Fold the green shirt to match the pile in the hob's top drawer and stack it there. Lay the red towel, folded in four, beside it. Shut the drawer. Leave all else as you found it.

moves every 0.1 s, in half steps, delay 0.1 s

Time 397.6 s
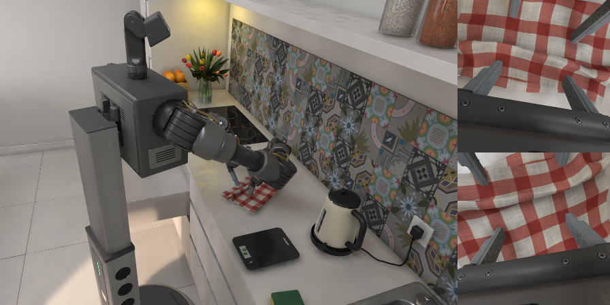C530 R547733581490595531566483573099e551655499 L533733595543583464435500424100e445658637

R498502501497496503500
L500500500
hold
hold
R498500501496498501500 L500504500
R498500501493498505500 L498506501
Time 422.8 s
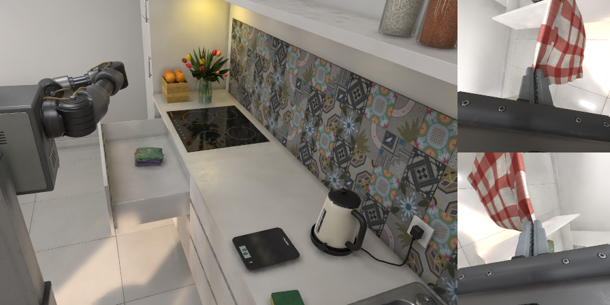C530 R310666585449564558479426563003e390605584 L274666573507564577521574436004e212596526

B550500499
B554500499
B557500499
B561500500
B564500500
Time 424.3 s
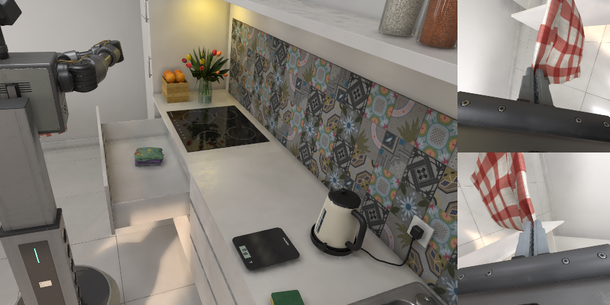C530 R280666680449564558479426564003e361605678 L245667669508564577520574436004e183596622

B574500499
B572500499
B570500499
B568500499
B566500500
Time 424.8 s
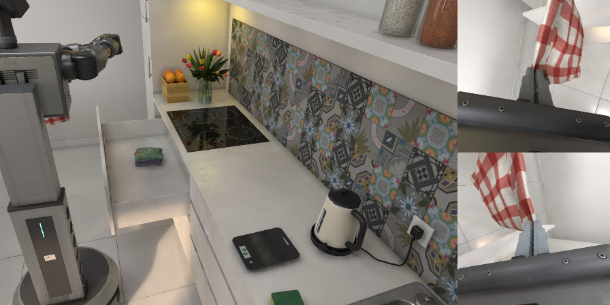C530 R270667717449564558480426564003e350605714 L234667706508564577520574436004e172596659

B563500500
B560500499
B556500499
B553500499
B548500500
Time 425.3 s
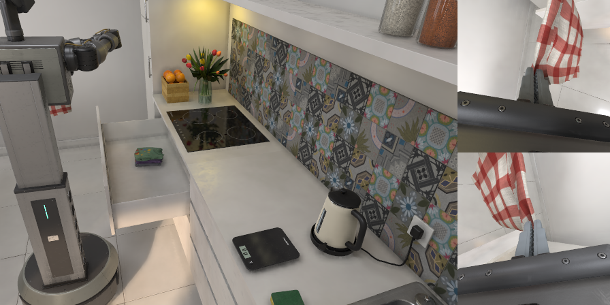C530 R260666747450564558480426564003e341605744 L225667736508564577520574436004e162596690

B544500499
B540500500
B535500500
B530500500
B524500499
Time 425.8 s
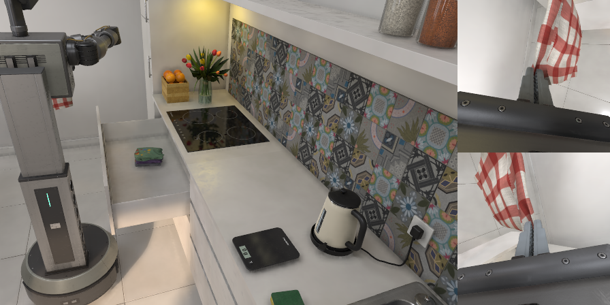C530 R254666768450564558480426564003e335605765 L219667757508564577520574436004e156596711

B519500500
B514500500
B509500500
hold
B501500496
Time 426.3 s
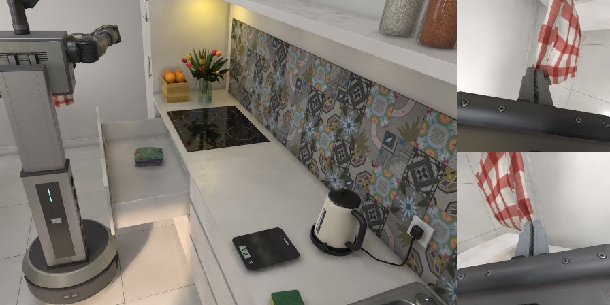C530 R252666777450564558480426564003e332605774 L216667766508564576520574436004e153596720

B502500490
B505500482
B507499475
L502502506 B508499467
R504502505 B510499461
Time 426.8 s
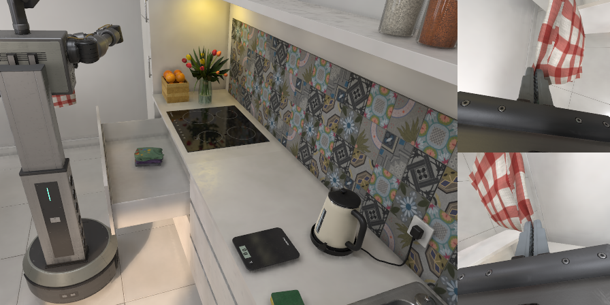C530 R257666779452564561483426564003e337605773 L221666770512564576517574435004e156596727

B512499455
R503498497500502500500 L504498499 B514499449
R501500497 L502498499500502500500 B515499442
B517499437
B518498432
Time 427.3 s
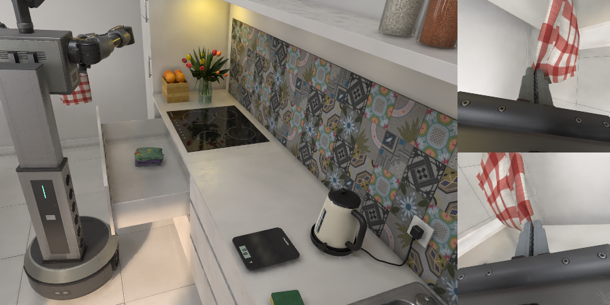C530 R279666786464564568494426567003e356604767 L242666783525564573505574433004e171596752

R503500501 L503500501 B519498428
R504500500 L504500500 B520498424
B521498421
B522498417
B522498417
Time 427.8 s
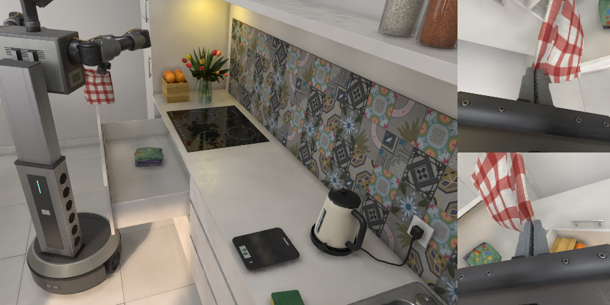C530 R315666790483564575512426566003e384604750 L279666797544564563487574434004e201597785

B523498414
B523498412
R503500497501500502500 B523498413
B523498412
B523497412
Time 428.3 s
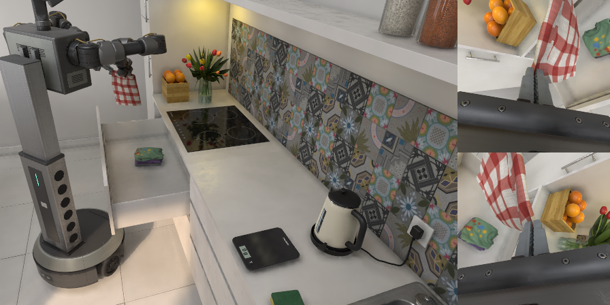C530 R356667782507564577532426559003e410604722 L324666800561564547468574441004e246597812

R499498498 B523497413
B522498416
B521498421
B521498421
B520498423
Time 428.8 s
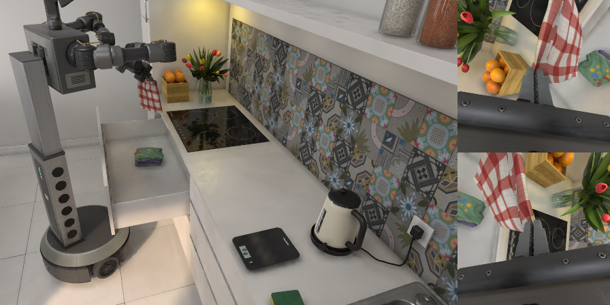C530 R393667761530564571549426546003e426605688 L367667788572564526451574454004e297597824

B519498429
B517498433
R498498501 B516498438
B514498444
B513498449
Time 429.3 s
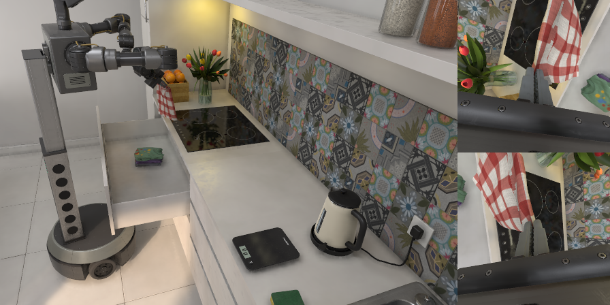C530 R417667737546564561559426532003e431605657 L399667769577564507441574467004e340597822

B511498456
L496500501 B510498462
B508499468
B506499476
R497500503 B504499482
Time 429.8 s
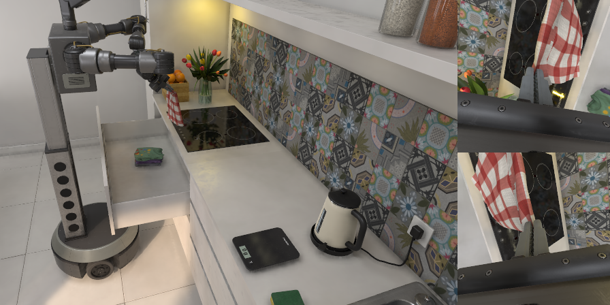C530 R428666719555564554563426523003e430605639 L415666754577564495437574477004e365597815

L497498503 B502499489
L497498503
hold
hold
hold
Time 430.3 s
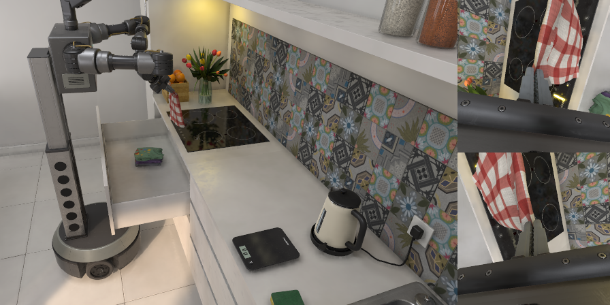C530 R430666716557564552563426521003e429605636 L418666752577564493436574479004e369597814

R502500499
hold
hold
hold
B500500500
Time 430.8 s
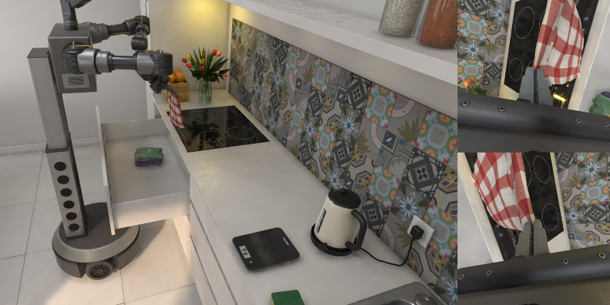C530 R430666716557564552564426521003e429605636 L418666751577564493436574479004e369597814

hold
hold
hold
hold
hold
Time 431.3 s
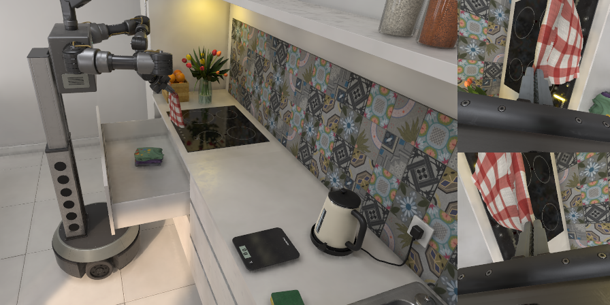C530 R430666716557564552564426521003e429605635 L418666751577564493436574479004e370597814

hold
hold
hold
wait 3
R486502497499500503500e499478513 L485502495499500503500
R471506491498500505500e495460527 L471506490498500505500
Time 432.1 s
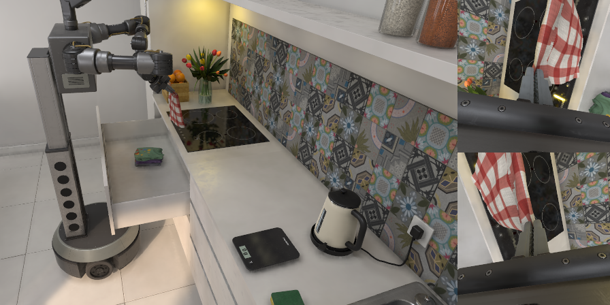C530 R430666716557564552564426521003e429605636 L418666751577564493436574479004e369597814

R455512487497498510500e496446540 L453512483499498509500e529450445
R444520482496498512500e492446548 L442520481498498511500e535432421
R444522482496498512500e491450550 L442522481498498511500e533430415
R449530483494498513500e491474546 L445530484497498514500e527460428
R455536489494498513500 L451538488497496516500
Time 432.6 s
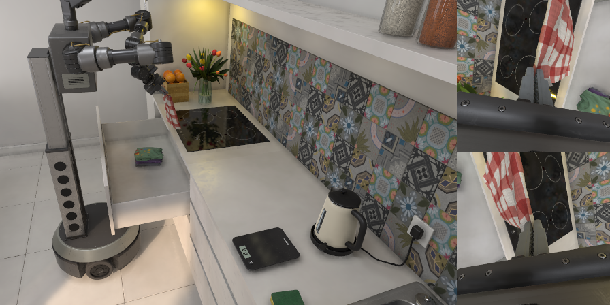C530 R420670713552569551568431523003e428594645 L408670748573568492432569476004e375586801

R459544494493500515500 L457546493495496517500
R463554497493500515500 L462554495495498517500
R464560496493500515500 L464558496495498517500
R466562495493498515500 L464562496495498517500
R466562493493498515500 L463562492495498517500
